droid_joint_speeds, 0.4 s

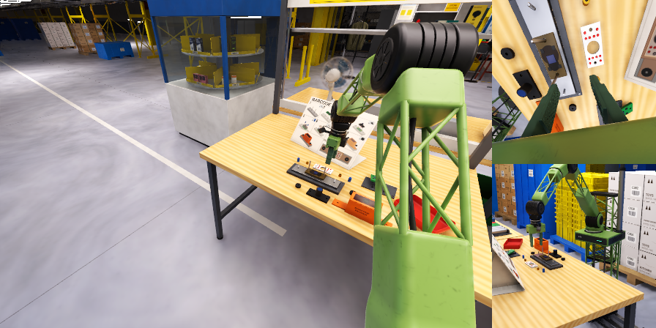R joints -9 41 87 0 52 -63, 928 137 109, 0 0 -100, 95 -30 0, 54. Torso joints 608. Base. Camera 22 226 666, 76 29 -58, 35 -93 0

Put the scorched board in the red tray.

[-0.14, 0.02, 0.17, 0.00, -0.18, 0.14, 0.48, 0.000, 0.000, 0.000, 0.000]
